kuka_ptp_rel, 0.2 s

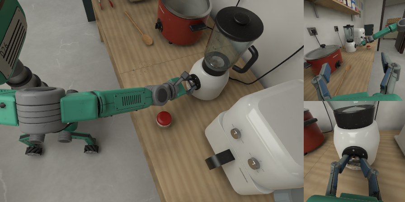R joints 110 17 37 64 82 -7 67, 813 -151 89, 77 49 -41, 40 -87 -29, 33. L joints 129 102 70 138 121 24 -14, 410 321 279, 68 -73 -7, -72 -68 14, 116. Torso joints 237. Base. Camera 583 -573 740, 8 46 -88, 100 -5 7

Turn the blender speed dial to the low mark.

R: PTP_REL {A1 -3.63, A2 3.66, A3 10.62, A4 0.73, A5 -6.08, A6 7.96, A7 -6.63}
R: GRIP(17.7)
